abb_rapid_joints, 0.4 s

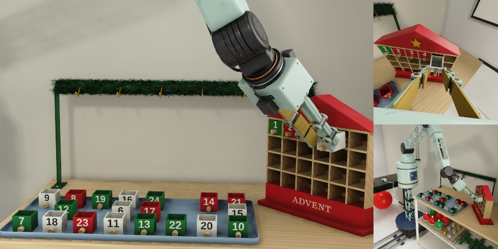R joints 15 60 91 95 39 39, 1046 -53 222, 57 50 -65, 66 -75 0, 43. Torso joints 341. Base. Camera 796 -1362 448, -4 99 -15, 100 4 1
MoveAbsJ [15.0,60.2,91.0,95.0,39.2,39.0], vmax, fine, tool0;
g_MoveTo 42.8;
Set_torso [341.4];
Set_base [0.0,0.0,0.0];

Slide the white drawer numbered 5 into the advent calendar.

MoveAbsJ [14.1,60.3,89.5,92.7,37.8,42.5], vmax, fine, tool0;
g_MoveTo 33.1;
Set_base [0.0,-0.1,0.0];
